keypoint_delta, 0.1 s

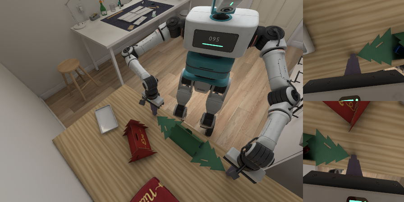R -43 753 499, 2 100 -3, -73 3 68, 0. L 300 755 149, -3 100 0, -66 -2 75, 0. Base. Camera 775, -7 78 62, 100 9 0

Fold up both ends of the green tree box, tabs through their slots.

R502510497493501506494499507 L497509500507500499509500500 B500500500
